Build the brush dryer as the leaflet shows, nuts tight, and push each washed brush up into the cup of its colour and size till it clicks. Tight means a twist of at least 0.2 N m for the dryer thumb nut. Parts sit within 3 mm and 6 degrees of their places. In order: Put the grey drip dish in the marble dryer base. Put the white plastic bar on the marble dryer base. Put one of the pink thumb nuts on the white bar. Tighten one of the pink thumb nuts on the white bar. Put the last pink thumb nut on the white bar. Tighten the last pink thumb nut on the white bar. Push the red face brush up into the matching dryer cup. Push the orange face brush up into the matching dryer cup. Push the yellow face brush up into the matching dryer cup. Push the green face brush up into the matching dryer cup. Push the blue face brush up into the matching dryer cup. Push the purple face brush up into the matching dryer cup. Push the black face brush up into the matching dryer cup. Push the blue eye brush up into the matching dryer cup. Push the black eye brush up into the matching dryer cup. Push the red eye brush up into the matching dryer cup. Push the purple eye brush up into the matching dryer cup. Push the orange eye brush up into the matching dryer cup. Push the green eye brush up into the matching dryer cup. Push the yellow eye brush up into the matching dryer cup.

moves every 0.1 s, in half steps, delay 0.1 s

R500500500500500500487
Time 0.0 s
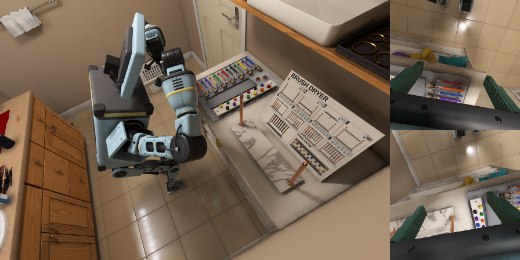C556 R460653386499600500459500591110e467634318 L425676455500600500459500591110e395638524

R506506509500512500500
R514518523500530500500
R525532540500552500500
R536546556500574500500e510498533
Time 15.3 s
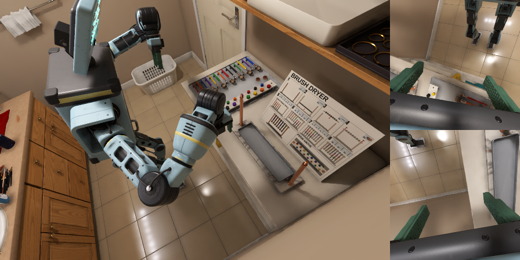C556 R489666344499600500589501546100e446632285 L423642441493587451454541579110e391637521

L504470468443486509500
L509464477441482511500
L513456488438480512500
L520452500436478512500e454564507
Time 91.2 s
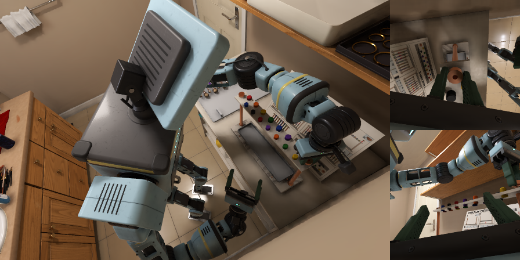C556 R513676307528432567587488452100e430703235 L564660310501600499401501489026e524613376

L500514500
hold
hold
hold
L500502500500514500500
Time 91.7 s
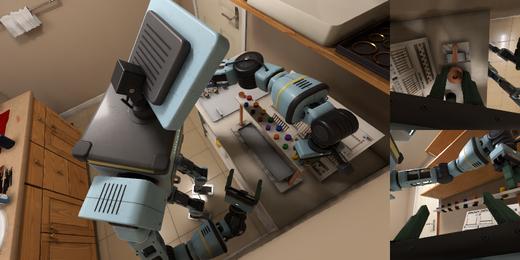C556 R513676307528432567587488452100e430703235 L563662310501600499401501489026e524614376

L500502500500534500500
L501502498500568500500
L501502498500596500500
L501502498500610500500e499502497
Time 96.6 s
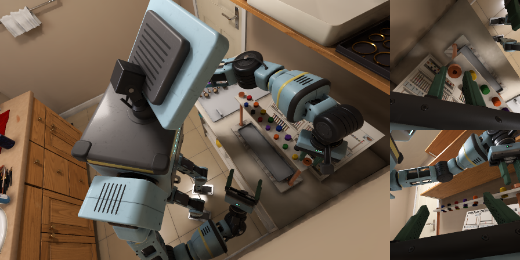C556 R513676307528432567587488452100e430703235 L563657309501600500408501538030e523612375

L500500500500434500500
hold
hold
hold
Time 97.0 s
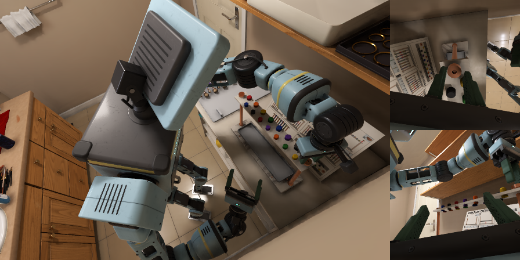C556 R513676307528432567587488452100e430703235 L563657309501600500401501489030e523611375

L502512501500492500500
L502524501500484500500
L502524501500480500500
L502514501500482500500
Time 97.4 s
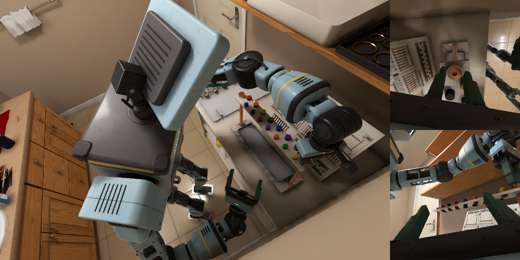C556 R513676307528432567587488452100e430703235 L563660309501600500401500484030e524613375

L500506500500488500500
hold
hold
L500500500500500500470
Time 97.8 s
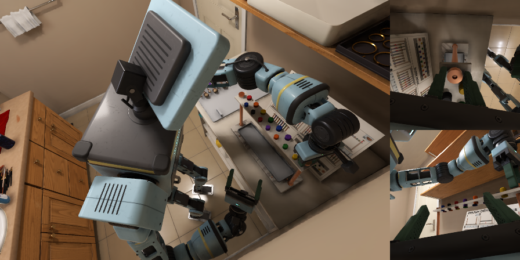C556 R513676307528432567587488452100e430703235 L563662309500600500403500474030e524614375

hold
hold
hold
L500500500500508500500
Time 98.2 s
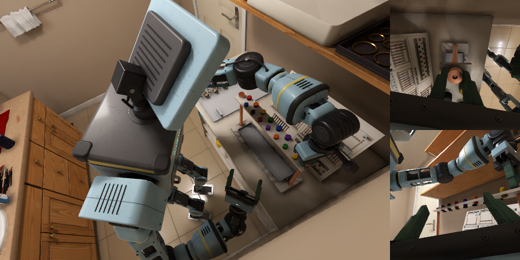C556 R513676307528432567587488452100e430703235 L563662309500600500403500474025e524614375

L500500500500548500500e498498503
L500500500500588500500
L500500500500608500500
L500500500500610500500e500502500
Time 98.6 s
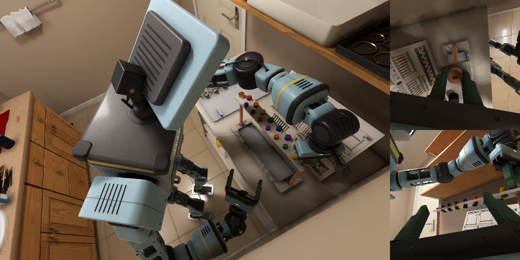C556 R513676307528432567587488452100e430703235 L563662309501600500400501508025e524614375

L500500500500610500500
L500500500500612500500
L500500500500612500500
L500500500500612500500e500500500
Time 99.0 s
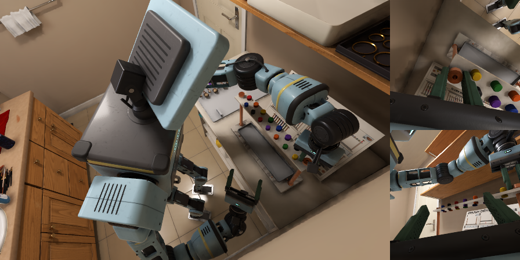C556 R513676307528432567587488452100e430703235 L563662309501600500438501579025e524615375

L500500500500612500500
L500500500500612500500
L500498500500610500500
L500498500500610500500e501498498
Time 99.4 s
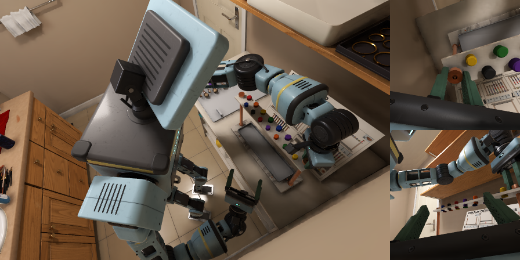C556 R513676307528432567587488452100e430703235 L563662309501600500518500598025e524616376

L500498500500612500500
L500498500500612500500
L500498500500612500500
L501498498500610500500e499498497
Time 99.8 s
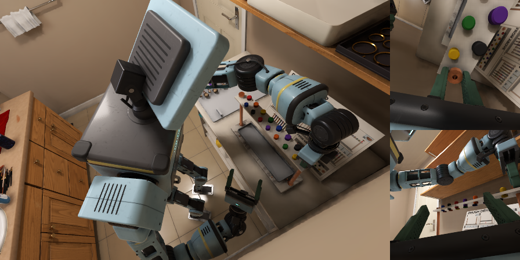C556 R513676307528432567587488452100e430703235 L563662309501600499585500553025e524617376

L500498500500612500500
L500498500500612500500
L500498500500612500500e499498497
L500498500500610500500
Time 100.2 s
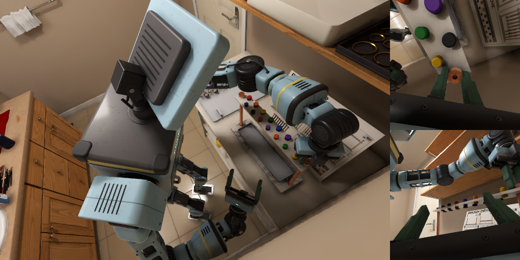C556 R513676307528432567587488452100e430703235 L563662309501600499596499473025e525617376

L500498500500610500500
L500498500500612500500
L500498500500612500500e501498498
L500498500500610500500
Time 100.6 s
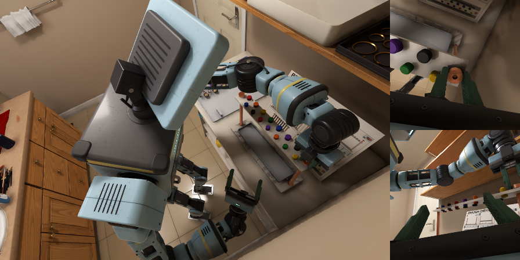C556 R513676307528432567587488452100e430703235 L563662309500600500545499411025e524618375

L500498500500612500500
L500498500500612500500e499498497
L500498500500610500500
L500498500500604500500
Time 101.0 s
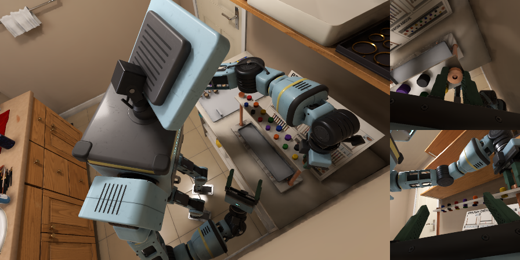C556 R513676307528432567587488452100e430703235 L564662309500600500464500407025e525618375

L500498500500566500500
hold
hold
hold
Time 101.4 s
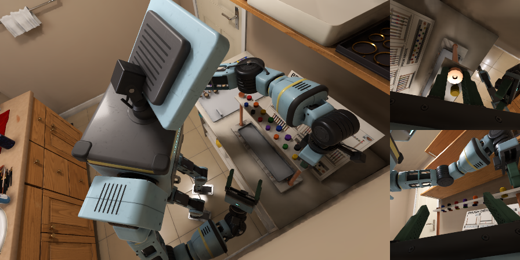C556 R513676307528432567587488452100e430703235 L563662309500600500424500435025e525618375

hold
hold
L500496500
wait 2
L500494500498500499515
L500494500498500499505
L500498500
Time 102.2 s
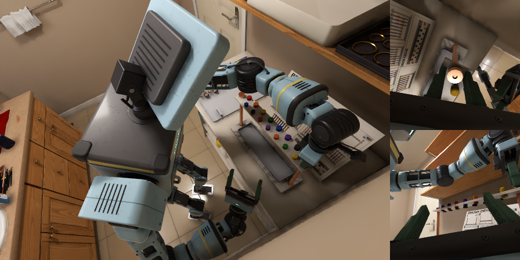C556 R513676307528432567587488452100e430703235 L564661309501600499424500435038e525618375

hold
L500494500502492501500
L500476500502476501500
L498472499500450500500e496478495
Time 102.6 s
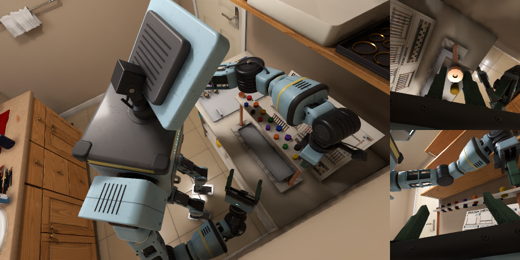C556 R513676307528432567587488452100e430703235 L564660309500600500427500431030e524618375

L498486499500420500500e497484501
L502496501500402500500
L502502501500394500500
L500498500500394500500
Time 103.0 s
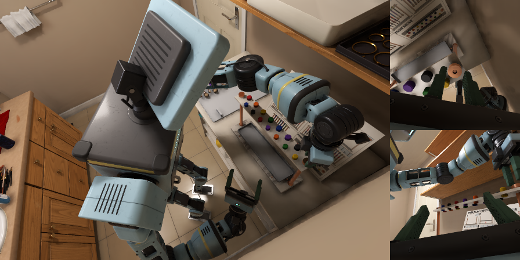C556 R513676307528432567587488452100e430703235 L564657309500600500480500402030e524615374

L500500500500394500500e499496502
L500500500500396500500
L500500500500394500500
L500500500500394500500e499496502
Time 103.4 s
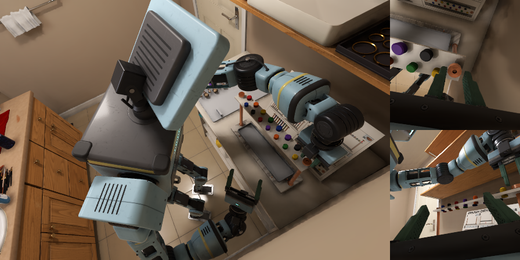C556 R513676307528432567587488452100e430703235 L564657309501600499556499417030e524615375

L500500500500394500500
L500500500500396500500
L500500500502394501500e497496498
L500500500500396500500
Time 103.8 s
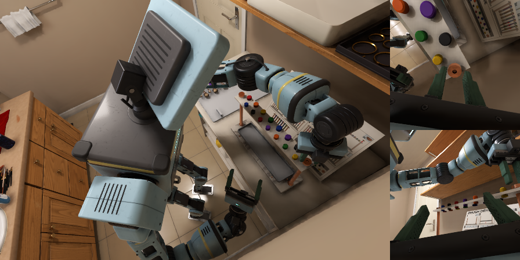C556 R513676307528432567587488452100e430703235 L564658309501600499598499481030e524615375

L498500499500396500500
L500500500500394500500e499496497
L500498500500394500500
L500498500500394500500
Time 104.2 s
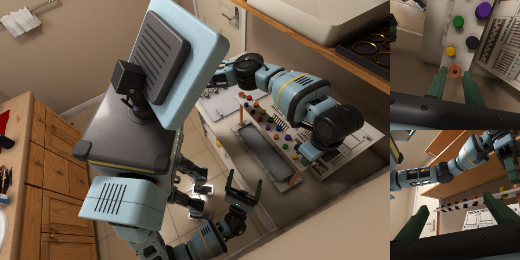C556 R513676307528432567587488452100e430703235 L564657309501600500582499557030e524614374

L500502500500396500500e499496502
L500500500500394500500
L500500500500394500500
L500500500500394500500e497492501
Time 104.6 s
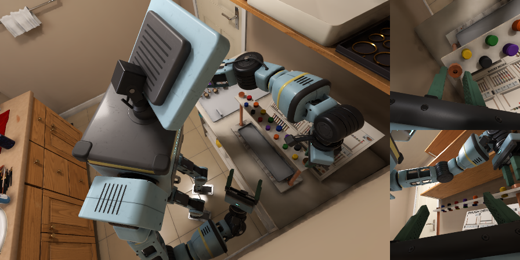C556 R513676307528432567587488452100e430703235 L563657309501600500518500598030e524613374

L500500500500396500500
L500498500498394499500
L500502500498394499500
L500500500500394500500e498496503
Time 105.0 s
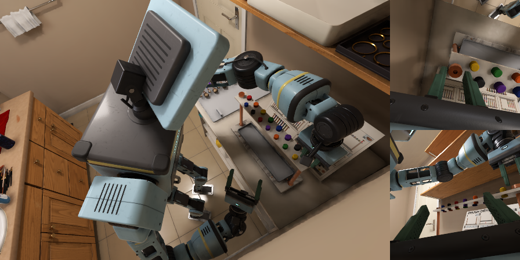C556 R513676307528432567587488452100e430703235 L563657309501600500443501582030e523612375

L500500500500394500500
L500498500500396500500
L500500500500396500500e497492501
L500500500500418500500
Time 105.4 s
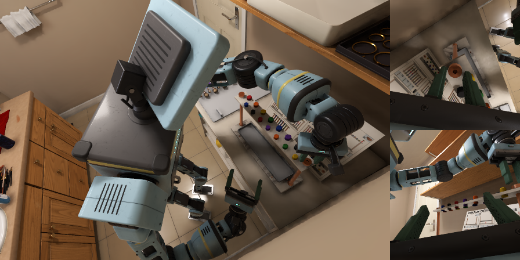C556 R513676307528432567587488452100e430703235 L563657309501600500401501517030e523611375

L500500500500460500500
hold
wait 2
L500500500500500500500
L500502500500498500500
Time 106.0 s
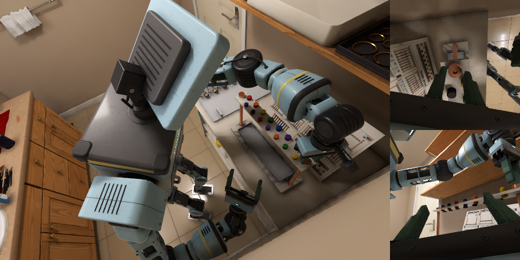C556 R513676307528432567587488452100e430703235 L564657309501600500401501490030e523610375

L500512500500492500500
L500522500500484500500
L500522500500480500500
L500516500500482500500
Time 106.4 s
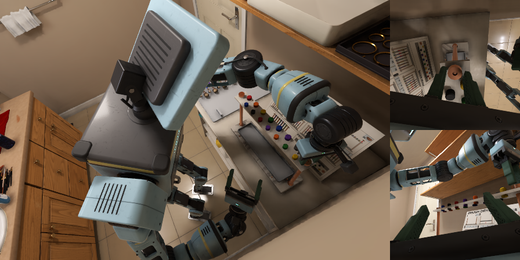C556 R513676307528432567587488452100e430703235 L563660309501600500401501483030e523611375

L500508500500490500500
hold
hold
L500500500500500500470
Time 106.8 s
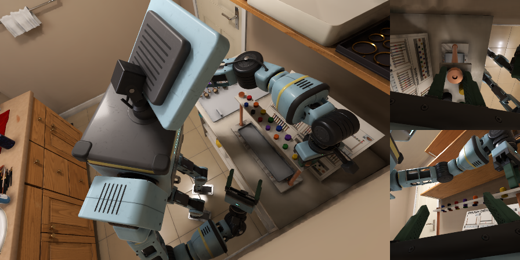C556 R513676307528432567587488452100e430703235 L563662309501600500403500475030e524613375

hold
hold
hold
L500500500500508500500
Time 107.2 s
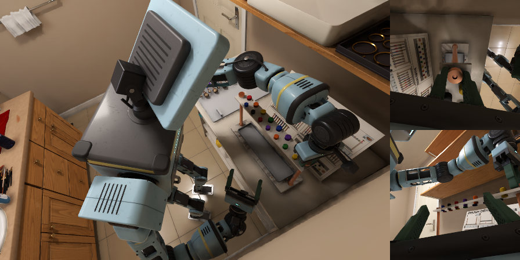C556 R513676307528432567587488452100e430703235 L564662309501600500403500475026e524613375

L500500500500546500500
L500500500500588500500e500500500
L500498500500606500500
L500498500500610500500
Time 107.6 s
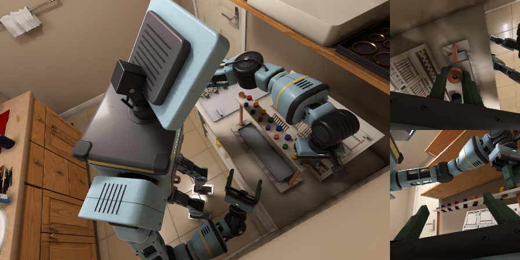C556 R513676307528432567587488452100e430703235 L563662309501600500402501518026e524613375

L500498500500612500500e500500500
L500498500500612500500
L500498500500610500500
L500498500500610500500
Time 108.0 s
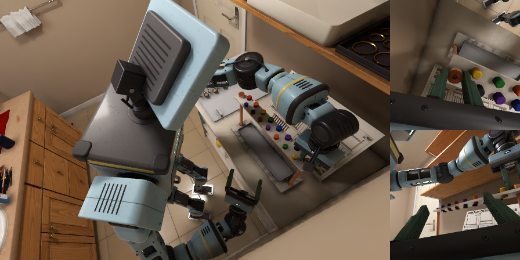C556 R513676307528432567587488452100e430703235 L563662309501600500447500585026e524614375

L500498500500612500500e500502500
L501498498500612500500
L501498498500610500500
L501498498500610500500e500500500
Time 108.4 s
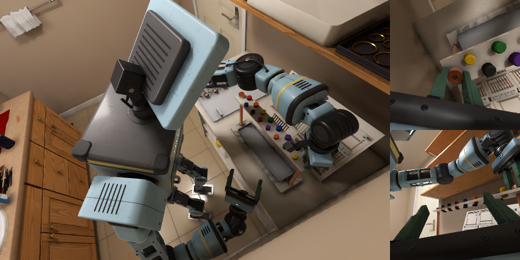C556 R513676307528432567587488452100e430703235 L563662309501600500527500596026e524615375

L501498498500612500500
L501498498500612500500
L501498498500612500500
L501498498500612500500e498498499
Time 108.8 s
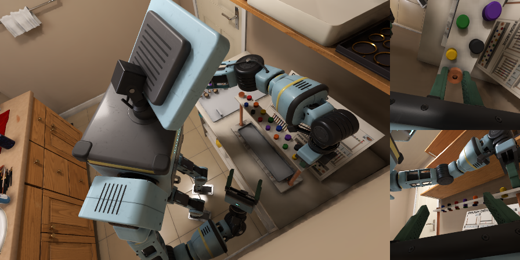C556 R513676307528432567587488452100e430703235 L563662309501600500590499545026e524616375

L500498500500612500500
L500498500500612500500
L500498500500610500500
L500498500500612500500e500498500
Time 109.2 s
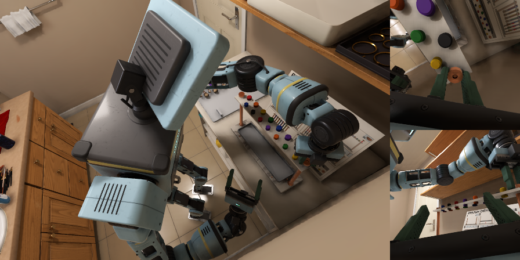C556 R513676307528432567587488452100e430703235 L563662309501600500593499464025e524617375

L500498500500612500500
L500498500500612500500
L500498500500610500500e500500500
L500498500500612500500
